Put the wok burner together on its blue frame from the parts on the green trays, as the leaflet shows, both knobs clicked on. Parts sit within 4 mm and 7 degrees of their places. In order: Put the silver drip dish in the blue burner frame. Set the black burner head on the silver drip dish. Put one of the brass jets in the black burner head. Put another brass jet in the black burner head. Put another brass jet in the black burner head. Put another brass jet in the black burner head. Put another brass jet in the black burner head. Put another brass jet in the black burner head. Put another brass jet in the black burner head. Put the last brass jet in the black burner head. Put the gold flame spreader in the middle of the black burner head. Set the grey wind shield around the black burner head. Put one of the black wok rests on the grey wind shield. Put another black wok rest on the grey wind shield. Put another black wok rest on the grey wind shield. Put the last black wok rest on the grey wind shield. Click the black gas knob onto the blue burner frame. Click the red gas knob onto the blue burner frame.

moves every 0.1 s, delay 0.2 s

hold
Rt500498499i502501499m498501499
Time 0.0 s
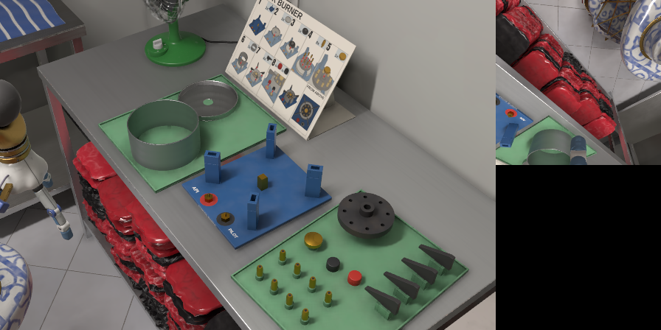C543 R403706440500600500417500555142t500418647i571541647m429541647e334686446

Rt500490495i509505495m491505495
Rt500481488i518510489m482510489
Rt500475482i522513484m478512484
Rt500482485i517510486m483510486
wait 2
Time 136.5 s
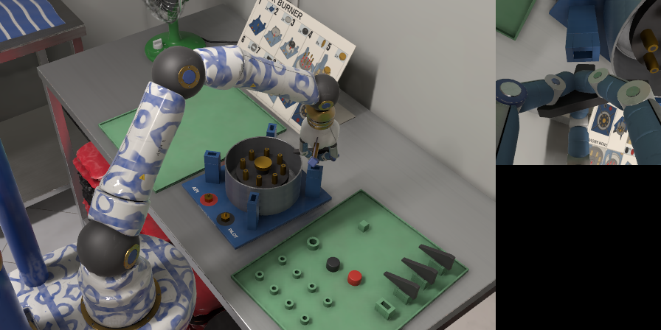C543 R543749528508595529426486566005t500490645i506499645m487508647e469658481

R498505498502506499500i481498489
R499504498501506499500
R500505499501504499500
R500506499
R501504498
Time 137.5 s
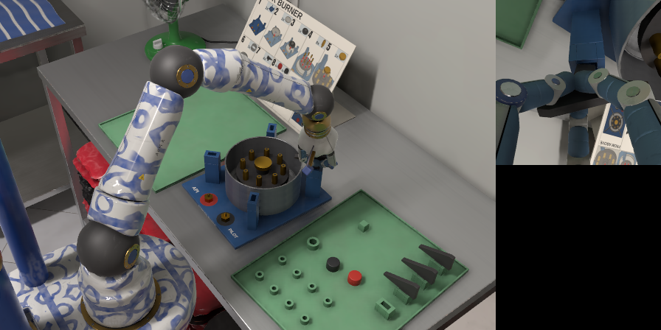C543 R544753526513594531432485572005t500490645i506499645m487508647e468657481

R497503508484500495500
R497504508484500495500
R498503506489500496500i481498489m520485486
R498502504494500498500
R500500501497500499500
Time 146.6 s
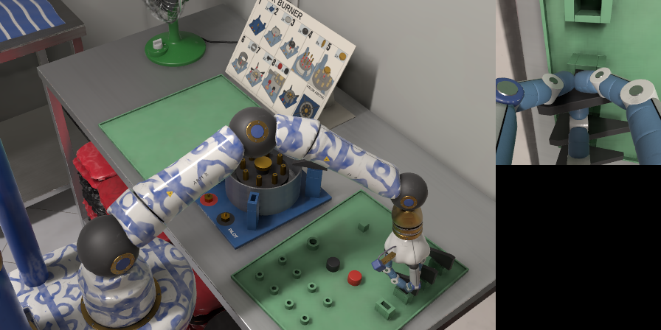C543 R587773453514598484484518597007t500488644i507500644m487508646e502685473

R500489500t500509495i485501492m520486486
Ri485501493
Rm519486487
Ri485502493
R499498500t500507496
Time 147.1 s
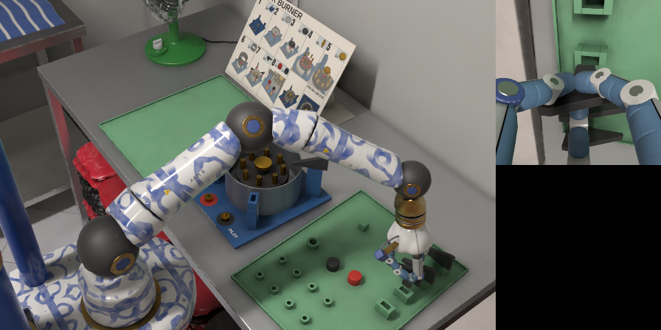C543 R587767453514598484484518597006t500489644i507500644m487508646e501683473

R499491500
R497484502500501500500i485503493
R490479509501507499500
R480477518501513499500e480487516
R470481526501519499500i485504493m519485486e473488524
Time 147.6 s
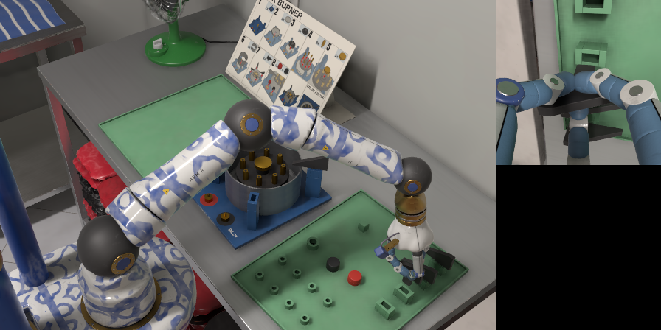C543 R586763453514598484485518597006t500489644i506500644m487508646e498679474

R463488532501524499500
R460492534501527498500i485505494
R459493535501527498500
R458493535501527498500e464497526
R459492535500527498500t500508495i486495490m519489488
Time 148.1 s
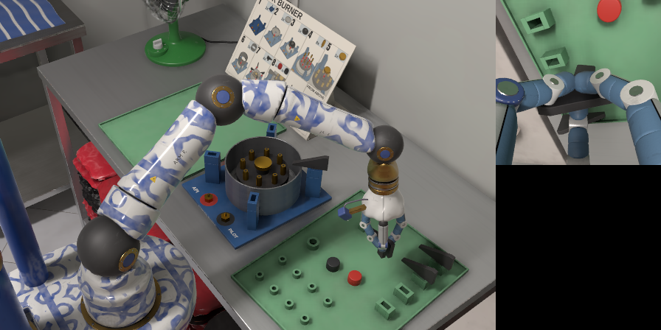C543 R568755468511598482525515596006t500489644i506501644m487508646e481673487

R459492535500527498500
R459492535500527498500
R459493535500528498500e465504518
R459493535500527498500t500508496i485497492e465507518
R459493535499527498500e465508516
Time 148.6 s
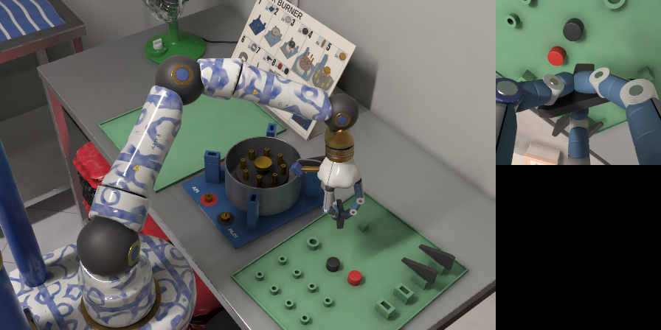C543 R548752485507598479565512576006t500489643i507499643m488508646e465672496

R459493535499527497500e467508513
R459494535499527497500i485498491m518488488e468509511
R459495535499527497500e469510510
R459496535498527496500e471511509
R459498536498528496500e472513508
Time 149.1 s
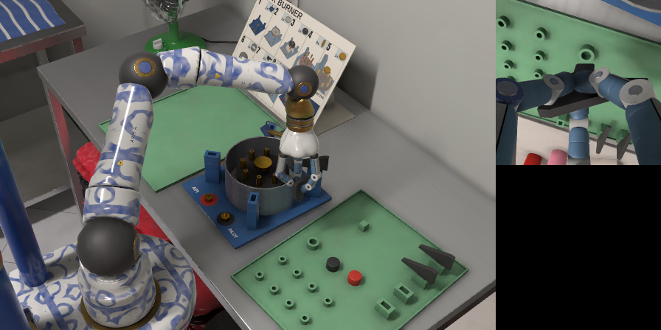C543 R525748506501597477595506531006t500489644i507499643m488508646e443677505

R458499536498527496500e475515508
R459499535497527496500e477515507
R459500535497527496500m518487489e480513505
R459500535498527496500i485499492e482514505
R459499535498527496500m518487488e484514504
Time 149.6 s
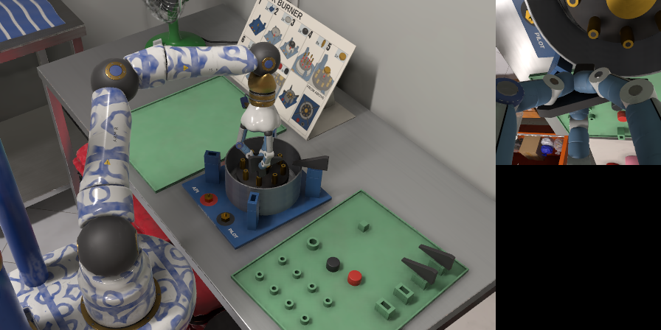C543 R503747525497596473598498481006t500489644i507499643m488508646e430684509

R460500534498526496500i484499492e486513503
R464500531497523497500e493508502
R470500526497520497500e498500500
R479502518499515498500
R487503511500509499500
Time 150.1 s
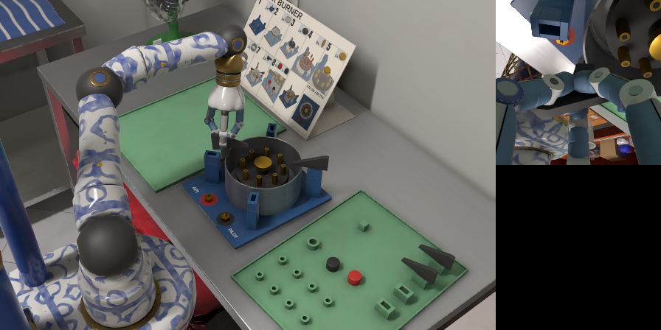C543 R484747541492595471582490443006t500489644i506499644m487508646e424689510

R493502505500504500500
R498500502i484500492
Rm518487488
hold
R500500500
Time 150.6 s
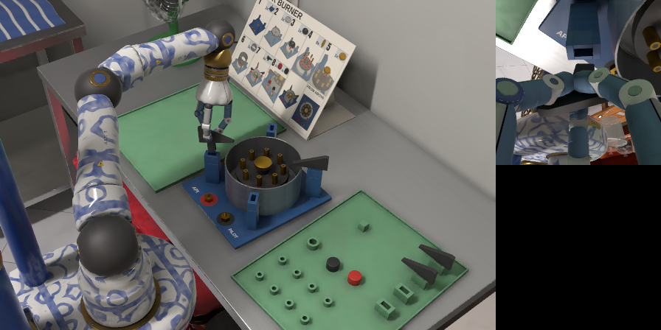C543 R477748546490595471572487432006t500489644i506499644m487507646e423689510

R500502501499501500500i484500491
R501504502498503500500e507500501
R502505502498504500500e509498501
R501505502498503501500i484501492e508499500
R500505502m518486488e506501501
R500506501
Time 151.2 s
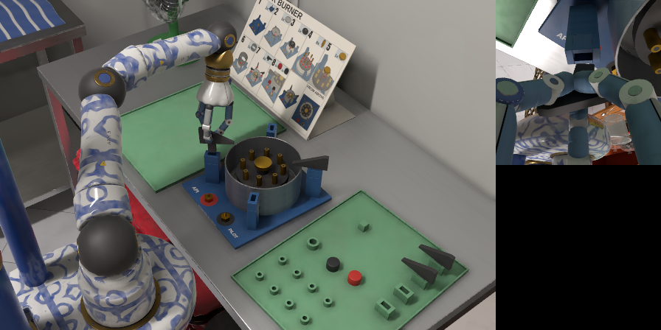C543 R477750547489595469569485429006t500489644i506499644m487507646e426689511

R499504501
R498501502
R498500504m518486487
R498500503501500500500
R499500499507501502500i484502492
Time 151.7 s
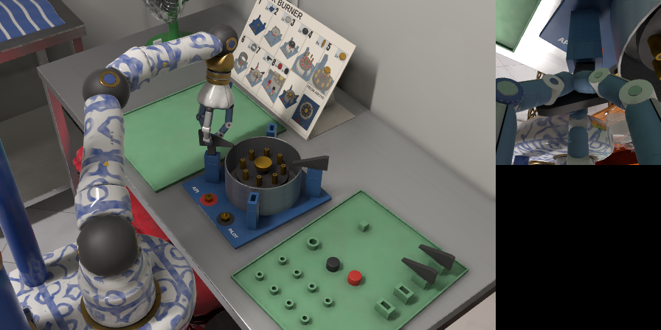C543 R477753548488594469569485429006t500489644i506499644m487507646e427690511

R501501494513501504500
R503501491516500504500
R503502491515500504500
R502502493511500503500
R502501496506500502500
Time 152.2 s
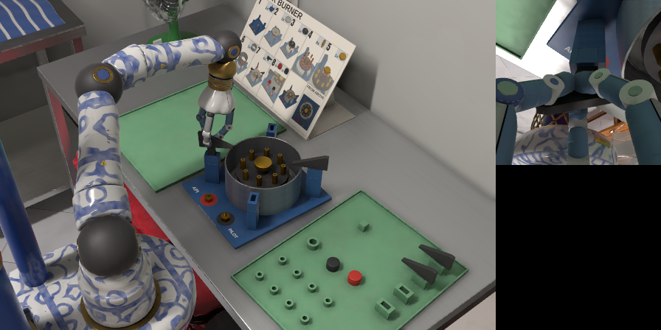C543 R477754547483597484569500427005t500489644i506499644m487507646e424684508

R501500498
hold
hold
R500503499
R500507499
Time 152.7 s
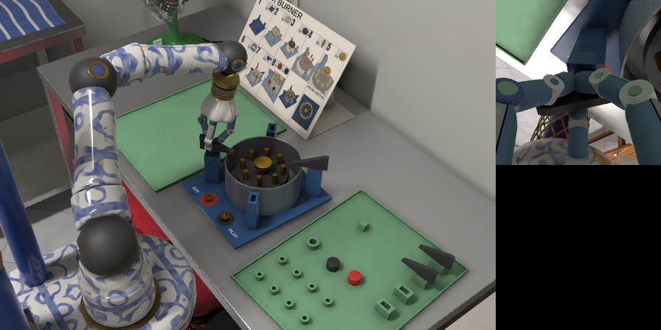C543 R478755546480598495569510428005t500489644i506499644m487507646e423680506

R500508499i483503492e499507503
R500507499
hold
hold
hold
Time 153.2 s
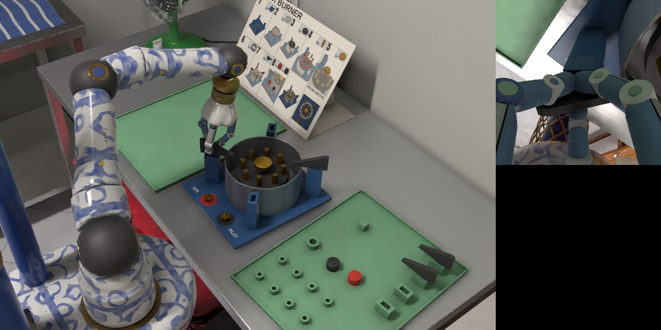C543 R478758546480598494569510428005t500489644i506499644m487507646e422682507

R500500500t500504498i493499496m510493494
Rt500499500i499500500m501500500
Ri501500500m499500500
Rt500498500i501501500m499501500
Rt500498500i502502500m498501500
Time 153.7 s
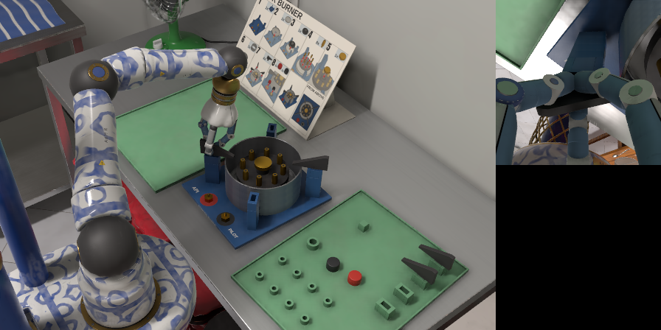C543 R478758545480598494569510428007t500489644i507499644m486508647e422682507

Rt500498500i502502500
Rt500490501i513510501m493504499
Rt500489502i515513502
Ri512510502m495503500
Ri505506501
Rt500499501i501502501
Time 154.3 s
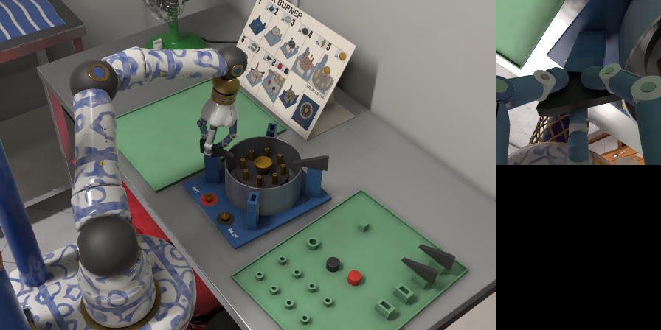C543 R478758545480598494569510428025t500479645i516507645m481511646e422682507

hold
hold
R500491500
R500482499t500499500i501501500m499501500
R501472499
R505466497
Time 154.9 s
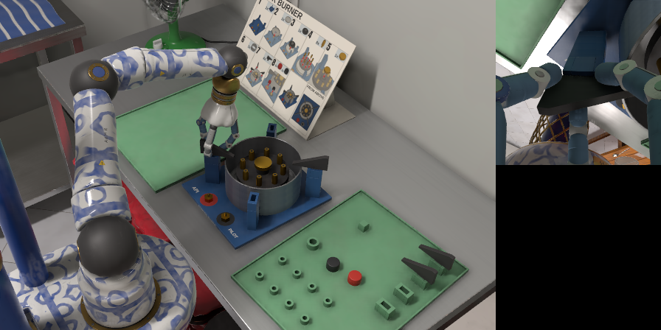C543 R478757546480598494569510428034t500475647i522512646m478513647e422682507

R514470491499502498500e506490496
R525480484498503497500e509496500
R534491478497504496500e514500502
R541498473496506495500e518502503
R543501471496506494500e519504504
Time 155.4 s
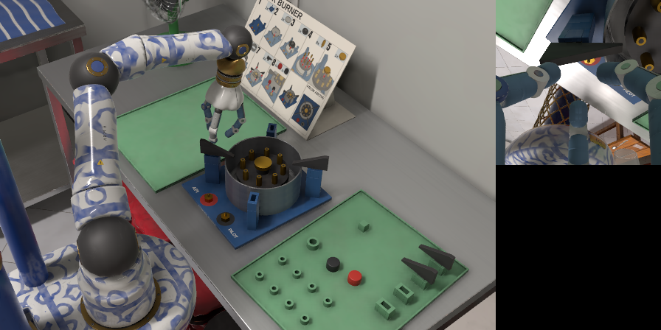C543 R483743542483598494567507426036t500474647i523513646m477513647e425676504

R544503471496506494500e520505505
R544506472497506494500e521507505
R543508472497506493500e521508505
R543508471497506493500e521509504
R543508471497505493500e523509503
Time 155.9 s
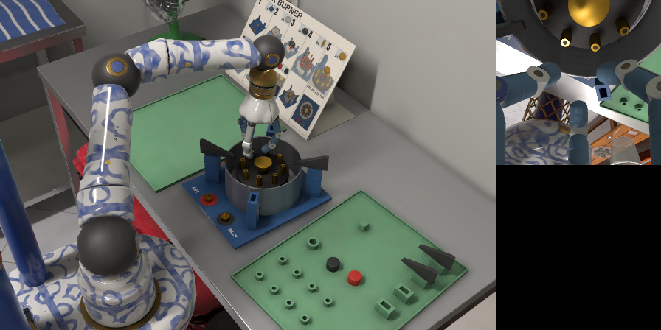C543 R506744527491599489559497419037t500474647i523513646m477513647e436678506

R543509472498505493500e524510503
R543509472498506493500
R543509472498506493500
R543509472497506493500
R543509472497506493500e528512498
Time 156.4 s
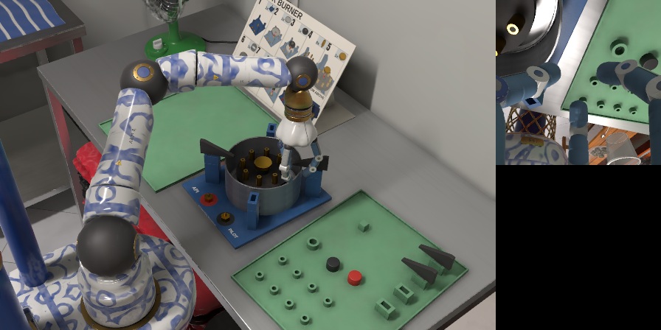C543 R530748511501599485548486414037t500474647i523513646m477513647e449683507

R543509472498505493500e528513497
R542509472498505493500e529515496
R543509472498506493500e530515494
R543509472498506493500e531513491
R544509471498506493500e532515489
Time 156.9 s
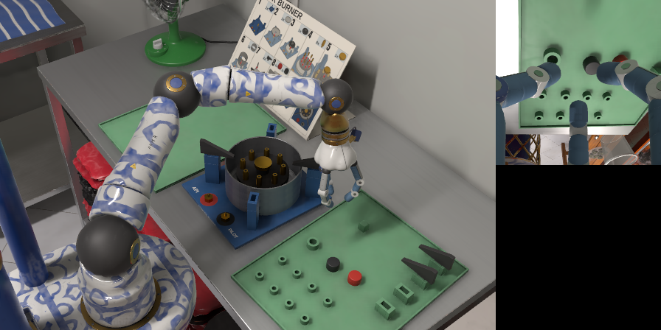C543 R553753496510597480537477410037t500474647i523513646m477513647e465689506

R543509472498505493500e531516488
R543509473498505492500e531515486
R543509473498506492500e531516483
R543509473498506493500e531518480
R539509475498505494500
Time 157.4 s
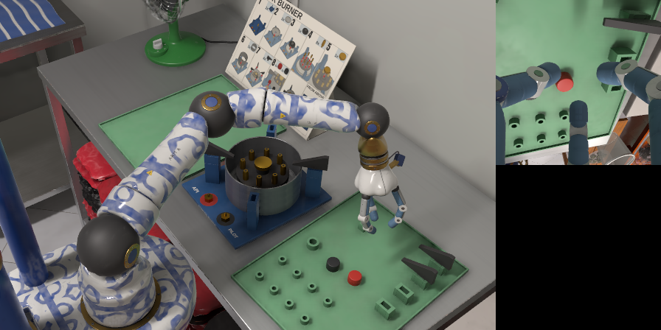C543 R578758479519594473523469408037t500474647i523513646m477513647e487699497

R533509479499504494500
R523510486500502495500
R513509493500501497500
R505506498
hold
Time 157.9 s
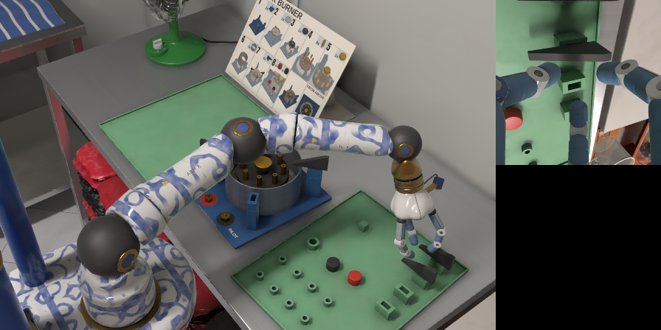C543 R594763468525592469513465407037t500474647i523513646m477513647e498705488

hold
hold
hold
R503507498
R505514496
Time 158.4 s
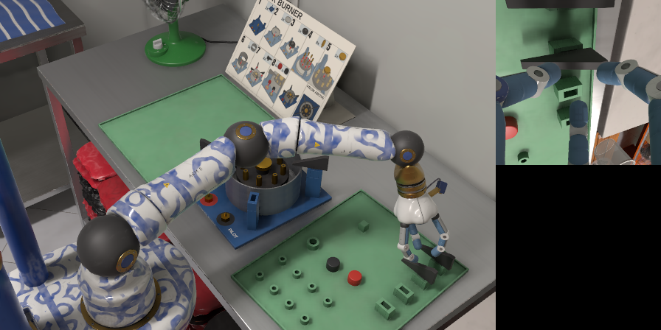C543 R596764467526591469512465407037t500474647i523513646m477513647e498706488

R507520493500500499500
R508523493500499499500t500503500i498499500m503498500
R507521493t500505500i496498500m505497500
R504515495t500505500
R502507498t500505500i496498500m505497500
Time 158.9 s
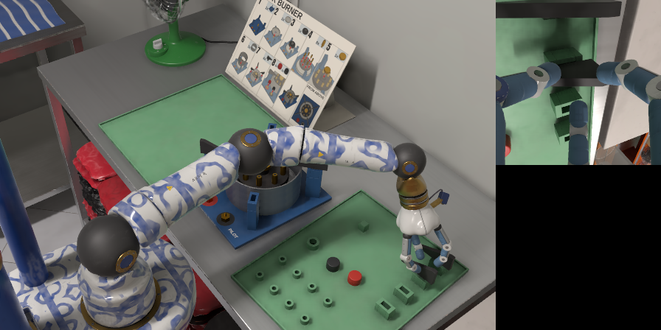C543 R599772465526591468512464407036t500475647i523513646m477513647e501710486

R501502499t500505500i496497500m505497500
Rt500505500i496497500m505497500
Rt500505500i496497500m505497500
Rt500500499i496498500m505497500
Rt500499500i496498500m505497500
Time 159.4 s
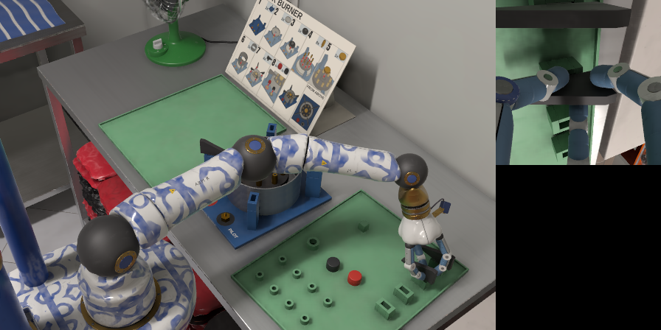C543 R600776463527591469512465407021t500483647i517510647m485509647e502713484

Ri495498500m501499499
Ri495497500
Ri494497499
Ri494497499
Rt500501499i497499498m503498498
Rt500507497i490496495m510494495
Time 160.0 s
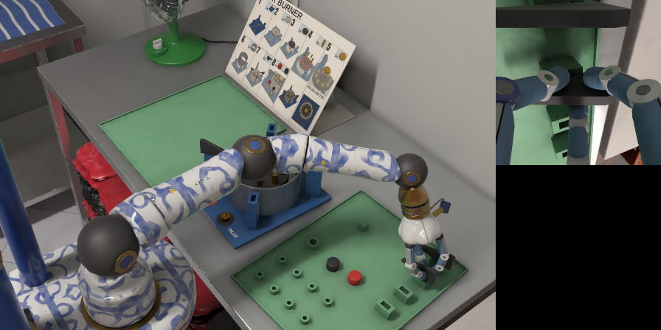C543 R600776463527591469512465407015t500483647i512506647m486508647e502712484

Rt500512494i484492490m517490490
Rt500515493i480490487m521489487
Rt500507497i488496493m515492492
hold
R499498500i491500495
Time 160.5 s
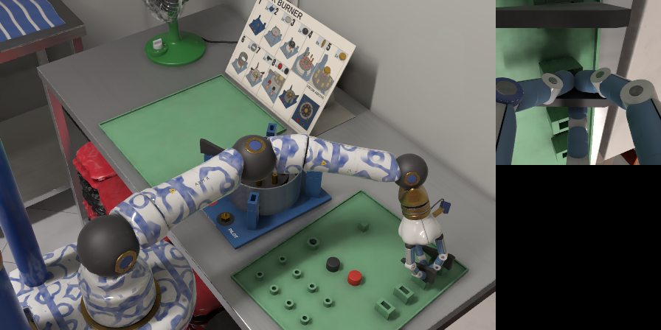C543 R600776463527591469512465407006t500488644i507499644m487507647e502713484

R500495500t500506497
R501490500m515491491
R501484500e500495499
R500480500t500507497i489499495m516490491e499494500
R500480500t500508496i488499493m518489489
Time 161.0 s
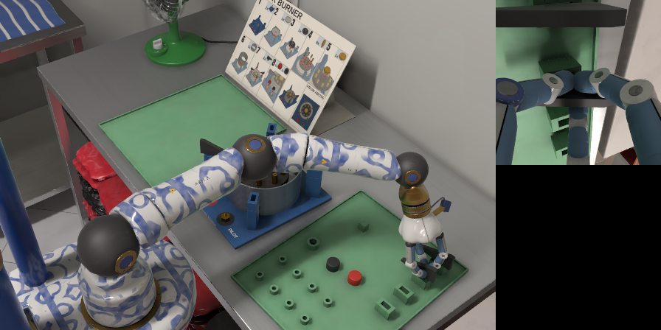C543 R600774463526591469512465407007t500488645i507499644m487507647e502711484

R500482500t500509495i486498492m519488488
R500489500t500510495i485497492m520487487
Ri485498492
Rt500509495
hold
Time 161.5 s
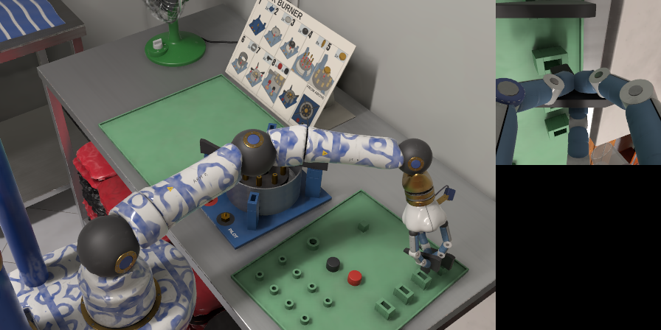C543 R600766464527591469512465407006t500489644i507499644m487507647e502708484

R499498500
R500491500
R499482501
R494473507500496501500
R487468515500491502500
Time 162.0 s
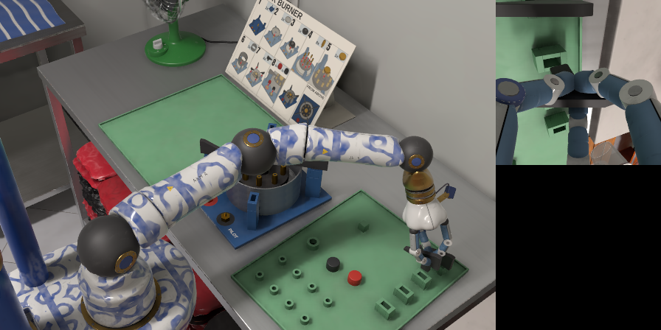C543 R600764464527591469512464407005t500489644i506499644m487507647e502707484

R478472526499485504500i485499492
R471478535499480505500e470481525
R468482540498478505500
R467483541498477505500
R467484541498477505500
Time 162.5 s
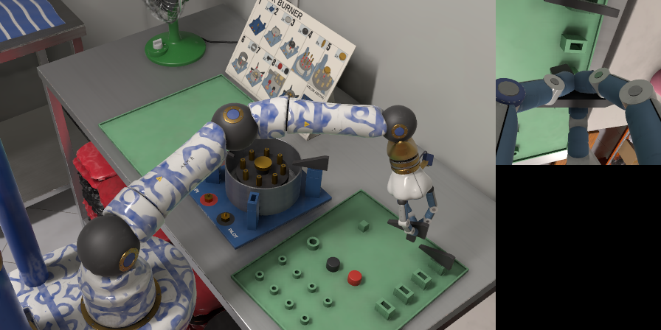C543 R590750476529592475537465414005t500489644i506499644m487507647e493697491

R466484541498477505500i485500492m520486486
R466484541498476504500e466483513
R467483541498476503500e467485511
R467484541498477503500e469485507
R467485540498477503500e471484504
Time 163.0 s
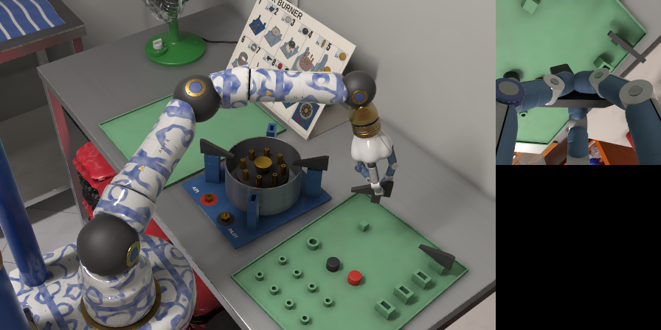C543 R573742498531594484572466439005t500489644i506499644m487507647e474687501

R466487540498476503500i484501492e472485503
R466489541498476503500e473488503
R466494542497476501500e473491503
R466497542497475500500e473492502
R465499542498475500500e474494502
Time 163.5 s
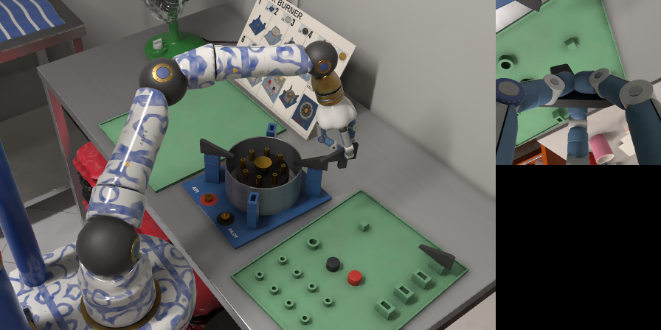C543 R553736523532595495593467482005t500489644i506500644m487507647e455678504

R466499541498476500500
R466499541498476499500
R465500542498475499500
R465502541497476498500i484502493e480501502
R466506541497476497500e480504503
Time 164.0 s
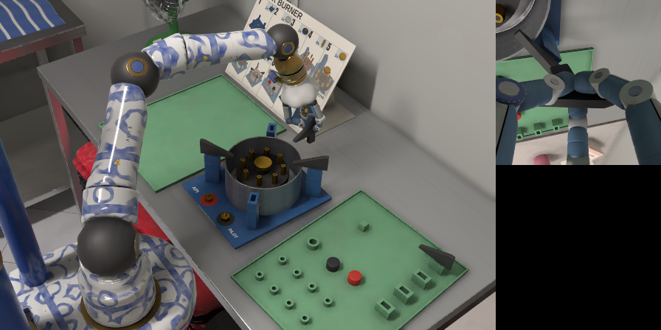C543 R535736546533594506590466526005t500489644i506500644m487507647e442675504

R467512540498477497500e482506503
R468516538498478497500
R472517534498480496500
R476517529498483497500
R484514519499488498500
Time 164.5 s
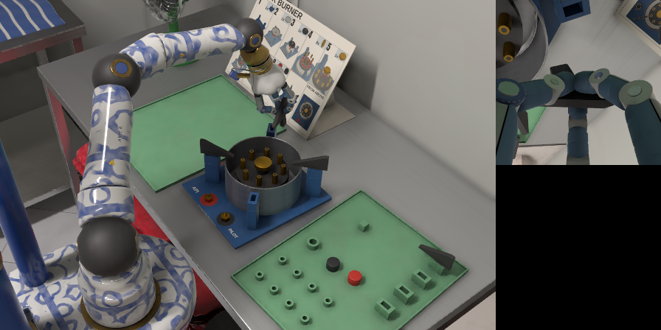C543 R518743567535592515569464562005t500489644i506500644m487507647e433679507

R491510511500493499500
R495506505500497500500
R498501501500499500500
hold
hold
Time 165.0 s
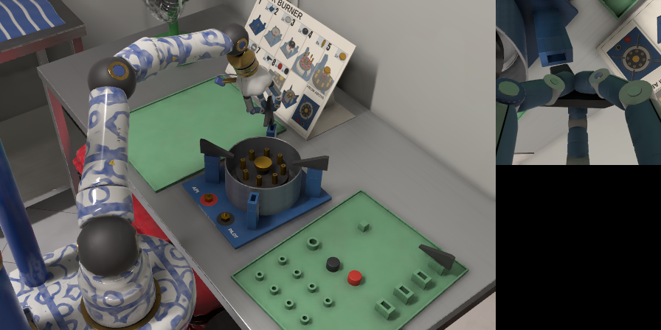C543 R513748573535592518560463571005t500489644i506500644m487507647e432681508

R501503499499498500500i485503493
R501507498499496499500
R500508498499497499500
R499506499
R499504501
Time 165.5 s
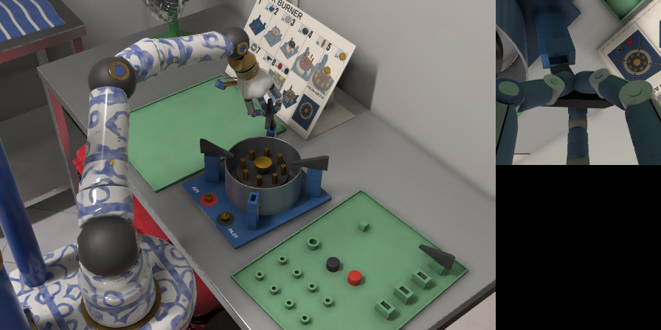C543 R513750573535592518557464573005t500489644i506500644m487507647e431681508

R499502502
R497500503
R498499503501500501500
R501499500504500505500t499508496i485504493m521486485
R505500496508500510500e515487495
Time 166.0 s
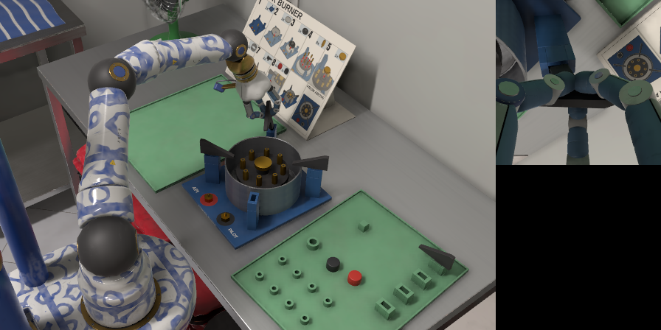C543 R512751574535592518557464573005t500489644i506500644m487507647e431682508

R507501493510500513500e520484492
R507502493511500513500
R505502494508500510500
R503501496504500505500
hold
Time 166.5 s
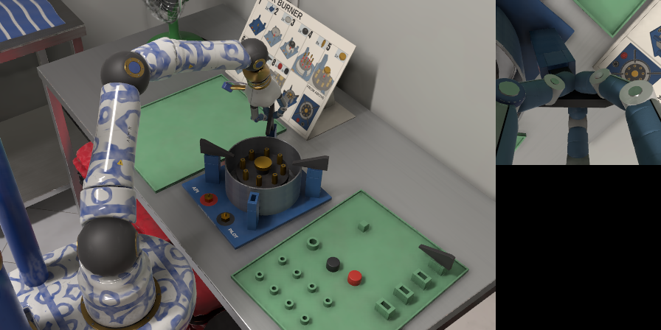C543 R515753572518593532564464568005t500489644i506500644m487507647e439676505

R500499499500500501500
hold
hold
R500503500
R500507500
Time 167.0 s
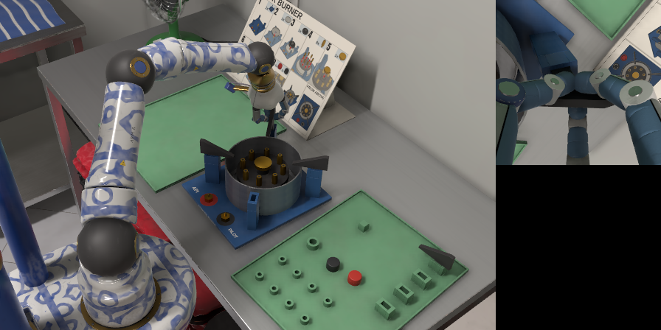C543 R515753571515593534565465567005t500489644i506500644m487507647e442674504

R500508499
R500507499
hold
hold
hold
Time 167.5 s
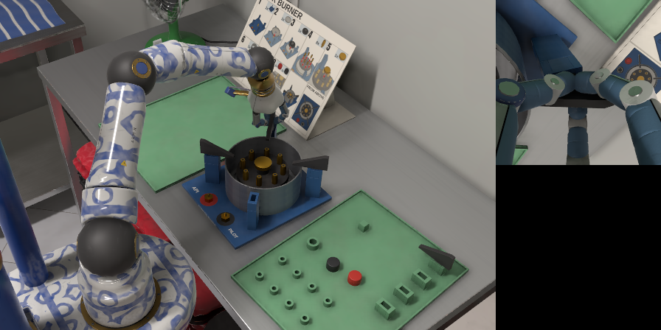C543 R515757571515593534565465567005t500489644i506500644m487507647e443676505

R500500500t499506497i491499496m517489489
Rt500502499i496501499m506496497
R500499500t500499500i500501500m499500500
Rt500499500i501501500m499501500
Rt500498500i502502500m499501500
R500499499t500498500i502502500m499501500
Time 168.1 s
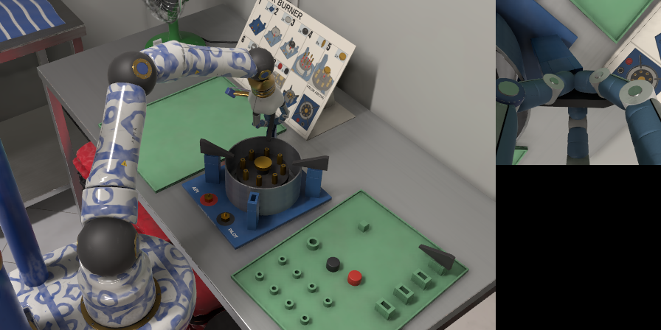C543 R515757571515593534565465567008t500488645i507500644m485508647e443676505

Rt500494500i507505500m496502499
Rt500489501i512510501m493504499
Ri512509502m494504499
Ri508507502m497503500
Rt500497501i504504501m499501500
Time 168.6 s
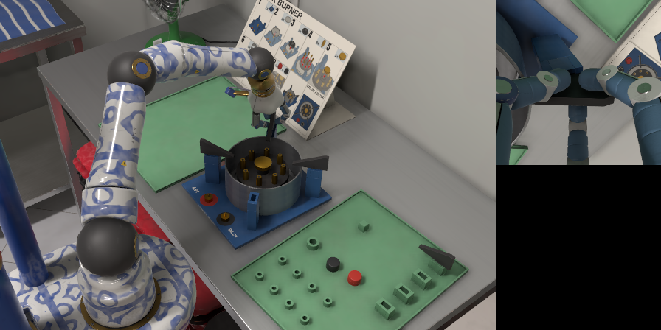C543 R515756571515593534565465567024t500480645i515507645m480511647e443676505

hold
hold
hold
R500492500
R500482500t500499500i501501500m499501500
R502471498
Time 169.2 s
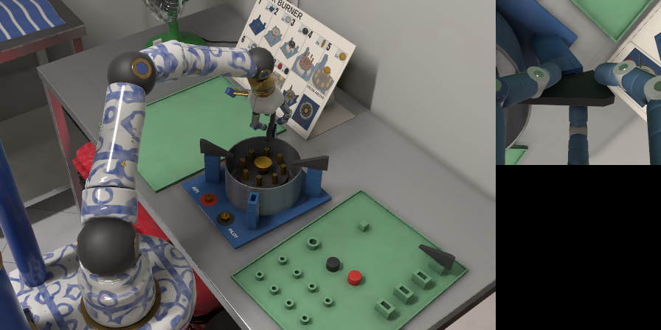C543 R515756571515593534565465567034t500475646i521512646m478513647e443676505

R505467495499499499500e499490494
R514472486497496497500e503492494
R523483476495494496500e509494494
R531492468493492495500e514495495
R535497463492491494500e516496496
